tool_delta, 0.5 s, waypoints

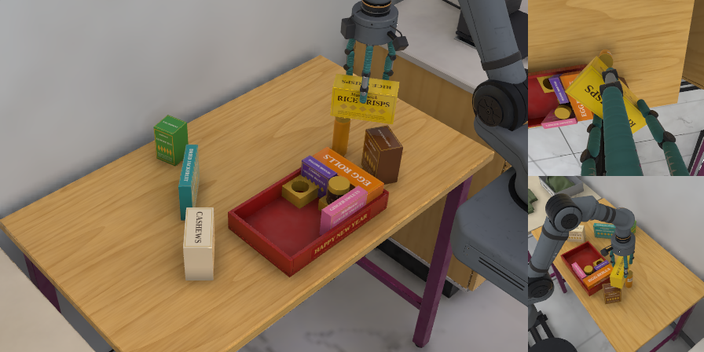R 255 995 1463, 0 100 1, 21 -1 98, 81. Base. Camera 1216, 1 66 75, 100 -2 0

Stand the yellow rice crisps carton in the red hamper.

R605348521501501436498 B500500500
